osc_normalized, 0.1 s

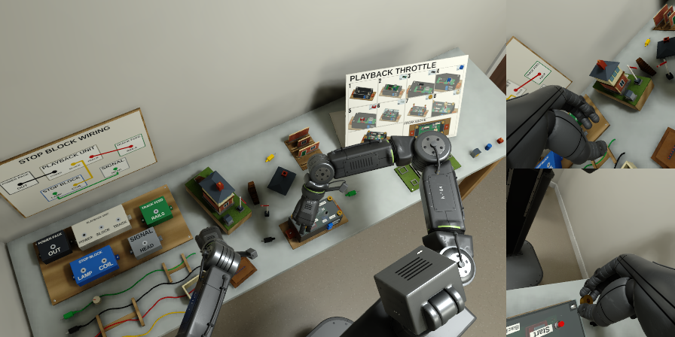R 417 -96 964, 0 0 -100, -49 87 0, 8, tips 11 29 104, 19 48 105, 5 51 105, -9 36 47, -18 35 42. L 498 172 1082, 1 0 -100, -94 34 -1, 24, tips 13 -21 104, 20 -57 105, 5 -58 105, -8 -34 55, -18 -33 50. Base. Camera 130 383 2256, 36 -33 -87, -64 -76 2

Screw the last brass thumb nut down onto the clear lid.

[-0.001, 0.005, -0.039, 0.000, 0.001, -0.007, 1.00, 0.000, 0.000, 0.000, 0.000, 0.000, 0.000, 0.000, 0.000, 0.000, 0.000, 0.000, 0.000, 0.000, 0.000, 0.000, 0.000, 0.000, 0.000, 0.000, 0.000, 0.000, 0.41, 0.000, 0.000, 0.000, 0.000, 0.000, 0.000, 0.000, 0.000, 0.000, 0.000, 0.000, 0.000, 0.000, 0.000, 0.000, 0.000, 0.000, 0.000]
